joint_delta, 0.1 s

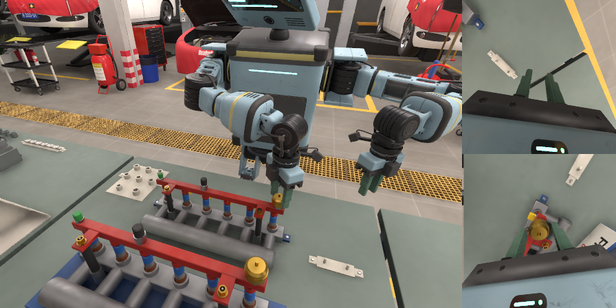R joints 101 -8 -97 65 94 -84 124, 457 108 1017, 1 0 -100, 78 63 0, 50. L joints 96 73 -87 123 -91 89 -91, 362 344 1033, 0 -1 -100, -64 77 -1, 28. Torso joints 508. Base. Camera 985 138 1486, -80 -27 -54, -32 95 0

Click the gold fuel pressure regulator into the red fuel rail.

R521517519525511477507500 L500499500500500500500500
